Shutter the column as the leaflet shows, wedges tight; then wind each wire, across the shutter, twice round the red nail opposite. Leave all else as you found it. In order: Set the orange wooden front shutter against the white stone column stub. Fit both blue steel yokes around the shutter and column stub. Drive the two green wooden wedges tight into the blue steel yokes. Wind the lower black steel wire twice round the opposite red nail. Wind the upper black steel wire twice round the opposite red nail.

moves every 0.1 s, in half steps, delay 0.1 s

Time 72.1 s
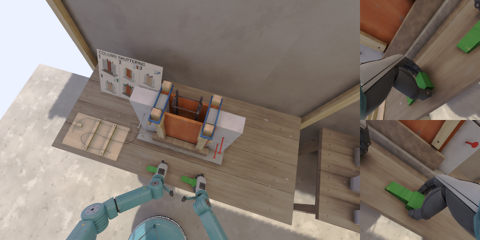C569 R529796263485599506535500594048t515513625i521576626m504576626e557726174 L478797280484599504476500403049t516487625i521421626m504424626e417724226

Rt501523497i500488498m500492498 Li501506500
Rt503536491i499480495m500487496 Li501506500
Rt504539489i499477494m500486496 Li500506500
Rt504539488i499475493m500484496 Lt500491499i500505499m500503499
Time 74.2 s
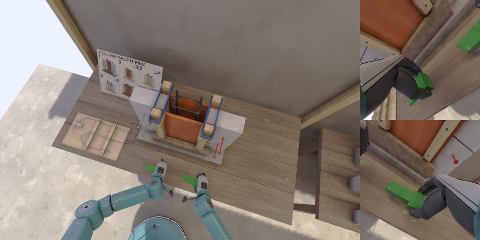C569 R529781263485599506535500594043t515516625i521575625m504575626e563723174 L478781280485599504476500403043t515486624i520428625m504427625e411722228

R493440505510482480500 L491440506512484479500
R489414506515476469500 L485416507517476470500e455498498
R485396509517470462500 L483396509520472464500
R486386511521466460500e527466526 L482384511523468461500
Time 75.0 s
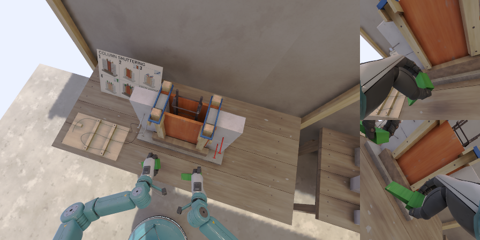C569 R526741268526591532488470595043t515516625i521575625m504575626e572711182 L473741286525591532521528406043t515486624i520428625m504427625e398722226

R495376517521464458500e528442531 L477374520525468459500
R495374517521466458500e528436529 L477374520525466459500
R495374517521466458500e527432527 L479374520523466459500
R495376517521464458500e529428523 L482376522523466459500
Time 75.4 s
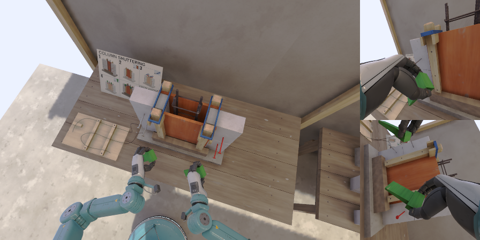C569 R526713273542573554454466582043t515516625i521575625m504575626e578697189 L469713291540573555551532420043t515486624i520428625m504427625e402721228

R496380521521464458500e528426517 L490380522523468459500
R500386524521466460500e525426512 L496386523523468461500
R501392528521468460500e520428509 L505394526523470461500
R502396532521468460500e519428505 L511398528521470461500
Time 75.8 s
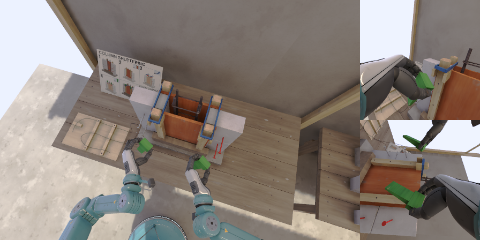C569 R525688278544550575426474562043t515516625i521575625m504575626e584682191 L467687296543550575577524440043t515486624i520428625m504427625e414717234

R503398536519468462500e518426501 L516400532522470463500
R505402536519468462500 L520402531522470463500
R507412535518472466500t502538488m501484495 L520416531520474468500
R507432535513478473500 L518436531516480475500
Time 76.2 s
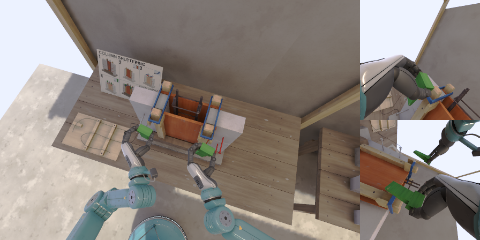C569 R525666286536526590409490540043t515516625i521575625m504575626e587667191 L470665303535526590592508461043t515486624i520428625m504427625e431708239

R509460539509484480500 L517462538511486482500e533464514
R510490545506490489500 L516490544e516474509
R513508546 L515508546502498498500e507486505
R514516544 L514516542e505492503
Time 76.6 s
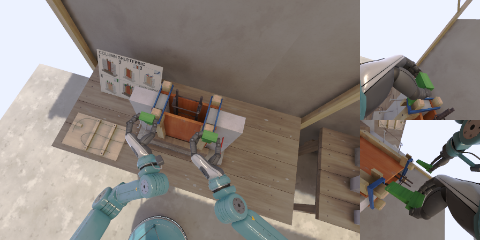C569 R527658295529516594405500530043t515516624i521575625m505575626e585662193 L474659312529517594595500470043t515486624i520428625m504427625e436702241

R510514531 L510514531
R505508515 L505506513
R500502502
hold
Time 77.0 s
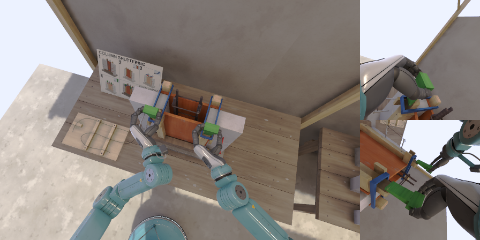C569 R529661301529516594405500530043t515516624i521575625m505575626e584663195 L475661317530517594595500470043t515486624i520428625m504427625e437701241

hold
R508508501504500509500 L509508502502500510500
R516518501509500517500 L517516503504500520500
R520524500510500521500 L521520502504500524500
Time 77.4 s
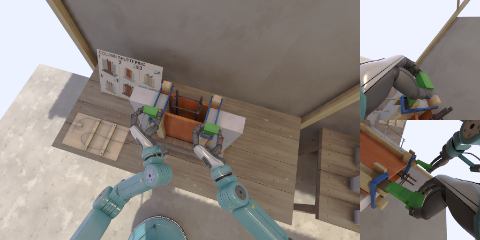C569 R530662300529516595405495530043t515516624i521575625m505575626e585667194 L476662317529517594595505470043t515486624i520428625m504427625e436702241

R518522501510502521500 L518518501504500522500
R512520500507502517500 L512520500503500518500
R508520499504500511500 L508520499502500512500
R504518497503500506500 L504518499501500506500
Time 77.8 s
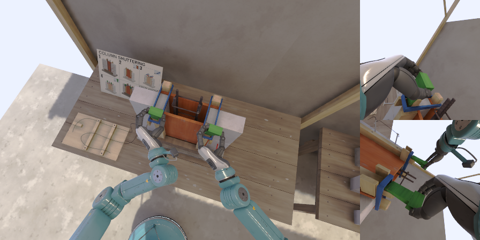C569 R533666300527514595407481530043t515516624i521575625m505575626e585678191 L480666318526519595594520471043t515486624i520428625m504427625e436703241

R502518498 L502516500
R500514500500500498500 L500514500500500498500
R500508500499500496500 L500510500499500496500
R496508503498500490500 L496508501498500490500
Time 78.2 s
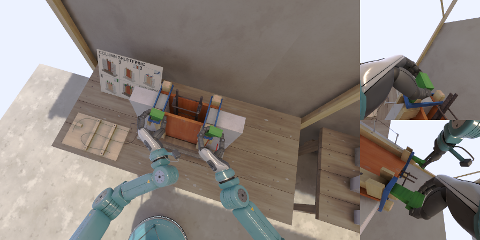C569 R534669300527513595407480530043t515516624i521575625m505575626e585680190 L480669318526519595593520471043t515486624i520428625m504427625e435705240

R491510504495500487500 L491510504495500485500
R487512506495500485500 L487512506495500485500
R487516506495500485500 L487516506495500485500e494504499
R489522508495500485500 L487522508495500485500
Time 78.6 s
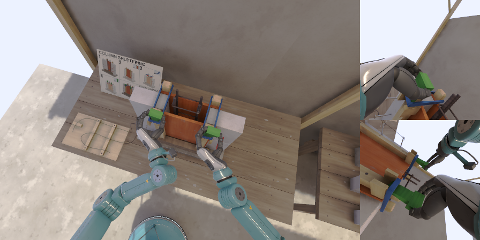C569 R532672301528513595405490530043t515516624i521575625m505575626e584677193 L478672318528519594595510470043t515486624i520428625m504427625e435706239

R489526508495500487500 L487526508495500487500
R491530508496500491500 L491530508496500491500
R495530507497500494500 L497530507
R499530506 L499528506500500498500
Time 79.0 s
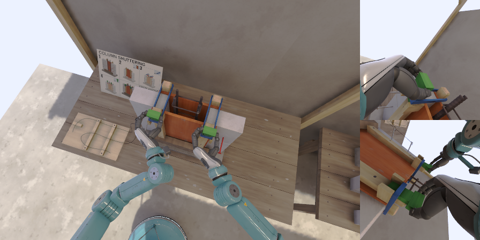C569 R530678303530513595405499530043t515516624i521574625m505575626e582677194 L476677320529519594595501470043t515486624i520428625m504427625e434709237

R501524504 L501526506
R500520502 L501522504
R500518502 L501520504
R500518502 L501518504
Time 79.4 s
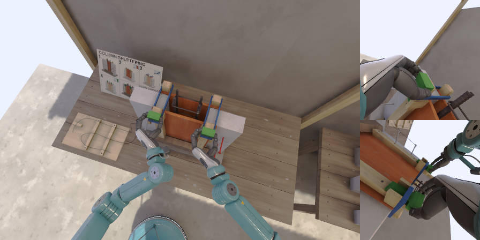C569 R530682303530514594405499530043t515516624i521574625m505575626e582680194 L476682320529518594595501470043t515486624i520428625m504427625e433710236

R500518502 L503518504
R500518502 L503518504
Rt506538488m500484494 Lt500461488m501514495
hold
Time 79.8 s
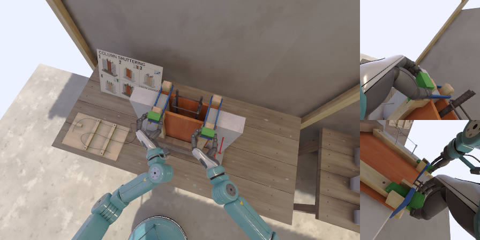C569 R530683303530513595405499530043t512516624i521574625m504575626e581681194 L476683320530517594595501470043t517486624i521427625m504427625e433711236

hold
R500506502 L501508504
R502500502t506530493i500482496m501488497 L501500504t499470493i499520495m500511497
R502500502t502510499i500494499m500496499 L503500504t499489499i500507499m500504499
Rt499500500i500501500m500501500 Lt501500500i500499500m500499500
